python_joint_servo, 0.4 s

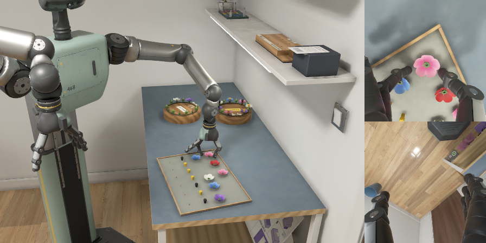R joints -15 135 26 124 -66 37 59, 420 -325 393, 0 0 -100, 0 100 0, 126, tips 0 -75 145, 23 74 147, 0 74 147, -23 74 147. L joints 62 68 -88 94 -67 -11 -48, 443 440 25, -1 0 -100, 95 32 -1, 46, tips 0 32 145, 23 -99 133, 0 -31 147, -23 -103 129. Torso joints 831. Base. Camera 1249 -820 944, -54 71 -45, 80 60 -1
right.servo_j([-0.269, 2.351, 0.457, 2.169, -1.147, 0.639, 1.032])
right.gripper.move(0.126)
right.move_thumb(0.000, -0.075, 0.145)
right.move_index(0.023, 0.074, 0.147)
right.move_middle(0.000, 0.074, 0.147)
right.move_ring(-0.023, 0.074, 0.147)
left.servo_j([1.087, 1.191, -1.544, 1.636, -1.164, -0.195, -0.839])
left.gripper.move(0.046)
left.move_thumb(0.000, 0.032, 0.145)
left.move_index(0.023, -0.099, 0.133)
left.move_middle(0.000, -0.031, 0.147)
left.move_ring(-0.023, -0.103, 0.129)
torso.move(0.831)
base.move(0.000, 0.000, 0.000)

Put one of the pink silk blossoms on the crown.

left.gripper.move(0.020)
left.move_thumb(0.000, 0.024, 0.145)
left.move_index(0.023, -0.102, 0.129)
left.move_middle(0.000, -0.023, 0.147)
left.move_ring(-0.023, -0.102, 0.130)
